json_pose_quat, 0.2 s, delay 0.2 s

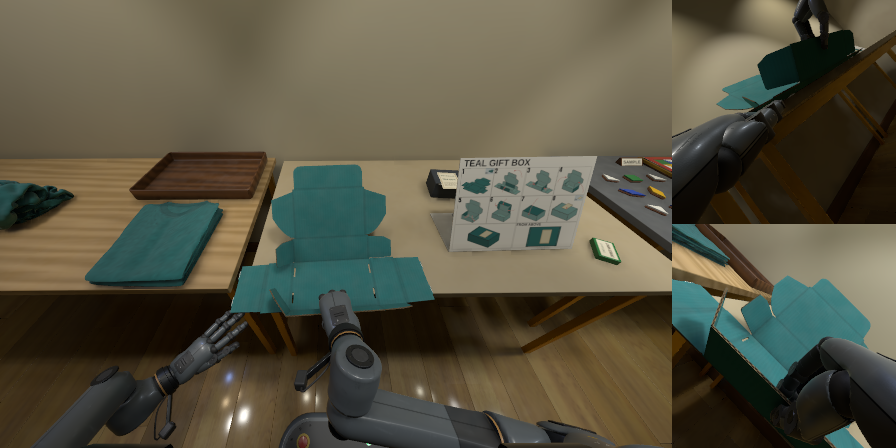R 372 12 831, 36 1 -93, 91 22 36, 0, tips 17 40 123, 24 55 125, 6 53 123, -13 51 121. L 336 297 682, 50 -44 -75, -56 50 -67, 27, tips 58 -103 74, 33 -140 100, 6 -153 101, -22 -144 97. Base. Head 0 45. Camera 131 0 1380, 71 0 -71, 0 -100 0
{"right": {"position": [0.372, 0.012, 0.831], "rotation": [0.142, 0.613, 0.768, 0.118], "gripper": 0.000, "thumb": [0.017, 0.040, 0.123], "index": [0.024, 0.055, 0.125], "middle": [0.006, 0.053, 0.123], "ring": [-0.013, 0.051, 0.121]}, "left": {"position": [0.336, 0.297, 0.682], "rotation": [0.150, -0.383, 0.853, -0.323], "gripper": 0.027, "thumb": [0.058, -0.103, 0.074], "index": [0.033, -0.140, 0.100], "middle": [0.006, -0.153, 0.101], "ring": [-0.022, -0.144, 0.097]}, "base": [0.000, 0.000, 0.000], "head": [-0.001, 0.786]}

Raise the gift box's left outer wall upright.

{"right": {"position": [0.371, 0.012, 0.830], "rotation": [0.142, 0.613, 0.769, 0.117], "thumb": [0.022, 0.077, 0.102], "index": [0.022, 0.032, 0.113], "middle": [0.006, 0.043, 0.118], "ring": [-0.013, 0.045, 0.118]}, "left": {"position": [0.345, 0.304, 0.725], "rotation": [0.123, -0.322, 0.882, -0.323], "gripper": 0.026, "thumb": [0.058, -0.104, 0.073], "index": [0.033, -0.142, 0.097]}}
